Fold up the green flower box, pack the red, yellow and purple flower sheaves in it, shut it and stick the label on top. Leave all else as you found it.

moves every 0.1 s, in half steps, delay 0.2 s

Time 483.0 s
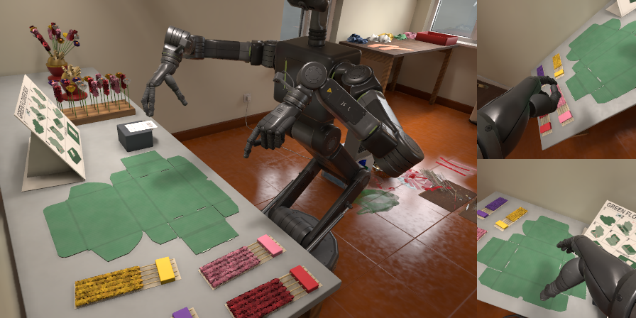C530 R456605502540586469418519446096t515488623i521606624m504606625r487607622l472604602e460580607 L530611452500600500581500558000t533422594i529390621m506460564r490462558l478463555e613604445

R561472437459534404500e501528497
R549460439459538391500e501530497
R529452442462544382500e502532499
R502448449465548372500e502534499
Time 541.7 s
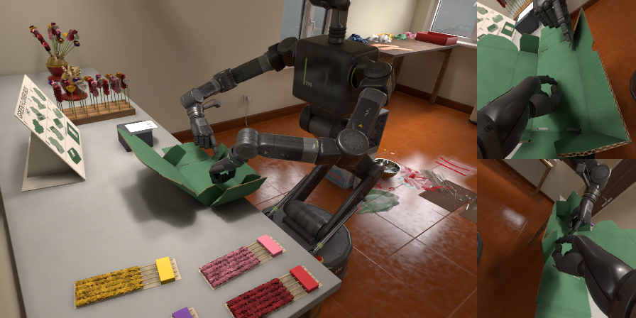C530 R479665545509598480540478411000t533578595i529612621m505541564r490538559l478538554e493623645 L502668489509599494581489442000t533422595i529390621m506460564r491462559l479463555e592618475

R472492524483518493500
R474494528484516495500i500499500 Li498509504
R471494533481518494500
R464492548479522494500i500499500
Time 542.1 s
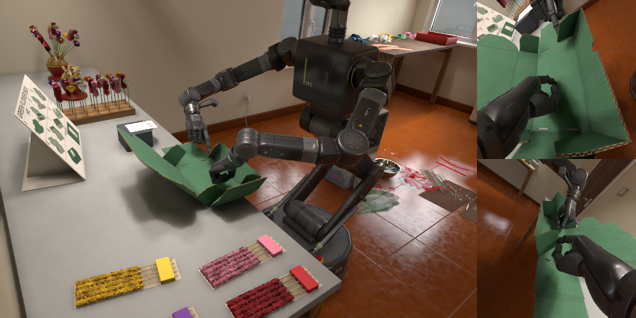C530 R474663549510594468528466410000t533578595i529611621m505541564r490538559l478538554e496624652 L502668489509599494581489442000t533422595i529390621m506460564r491462559l479463555e592618475

R459494567477528495500 Li499508503
R473498568478532497500 Li499509503
R494504557482532498500
R508506548487532500500e540486575
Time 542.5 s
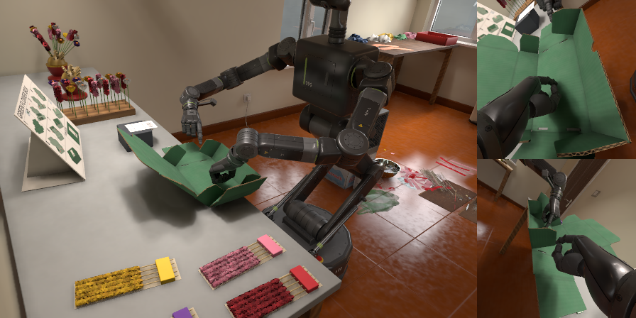C530 R467661560506588453511452413000t533578595i529610621m505541564r490538559l478538554e503625665 L502668489509599494581489442000t533422595i529391622m506460564r491462559l479463555e592618475

R512508547487532500500e542484572
R514514548487532500500e550492565 Li498509502
R515522550485532501500e564510557
R520532552484532503500 Li499508502
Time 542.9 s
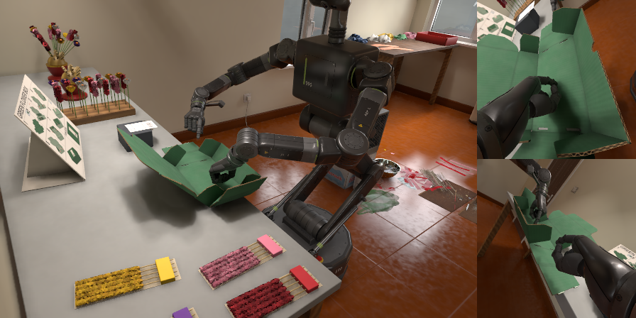C530 R468663569495583444493444417000t533578595i529610621m505541564r490538559l478538554e511623679 L502668489509599494581490442000t533422595i529391622m506460564r491462559l479463555e592618475

R524542553484530503500 Li499507502
R528550556482530504500
R526550557483530506500
R522544547487526505500
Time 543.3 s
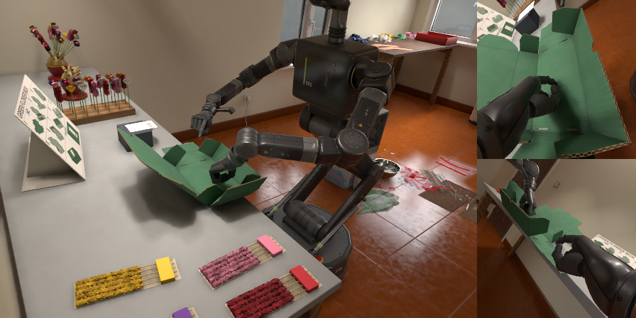C530 R472670580481576438478435427000t533578595i529610621m505541564r490538559l478538554e531632687 L502668489509599494581489442000t533422595i528390621m506460564r491462559l479463555e592618475

R518532534491518503500
R510518516
R503508503498504501500
Li500508503
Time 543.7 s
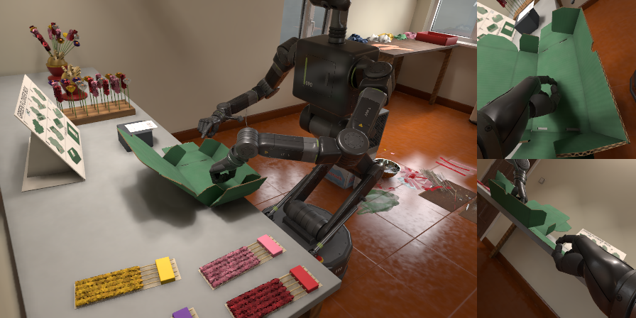C530 R476676588470571436470429436000t533578595i529610621m505541564r490538559l478538554e550642685 L502668489509599494581489442000t533422595i528390621m506460564r491462559l479463555e592618475

hold
hold
R494544494500504500500e511524475
R488580489500506500500e520548447
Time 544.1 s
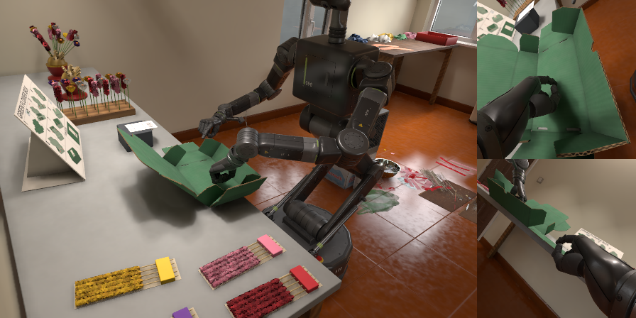C530 R475676588469571436470429436000t533578595i529610621m505541564r490538559l478538554e551642684 L502668489509599494581489443000t533422595i529390621m506460564r491462559l479463555e592618475

R482574483499506498500
R471532478
R461504473
R456492471
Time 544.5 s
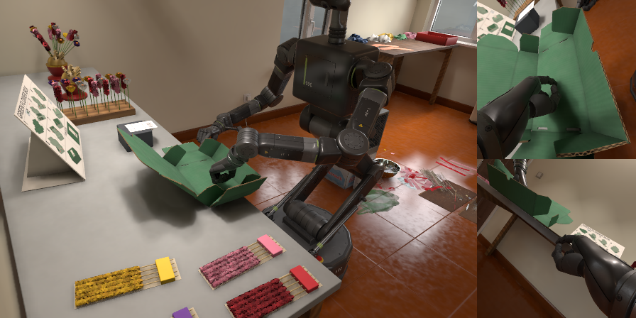C530 R472688585468570437467429438000t533578595i529610621m505541564r490538559l478538554e552650675 L502668489509599494581489443000t533422595i529390621m506460564r491462559l479463555e592618475

R468472479501500502500
R485452488499500503500
R490434489493492504500e471478520
R484426478489484504500
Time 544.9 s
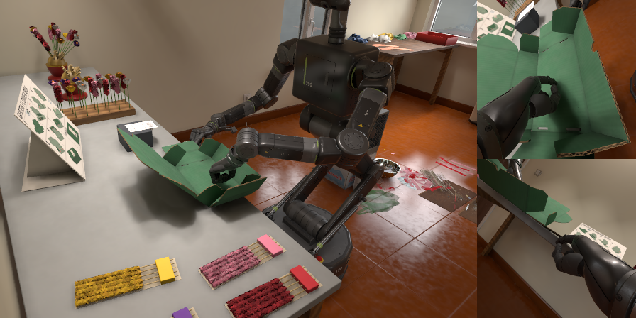C530 R466683582467570436468428438000t533578595i529610621m505541564r490538559l478538554e546649674 L502668489509599494581489443000t533422595i529390621m506460564r491462559l479463555e592618475

R484420465487478505500 Li500509502
R492416452489478504500i499501500
R503410442496478501500
R515410433508478497500e405430520
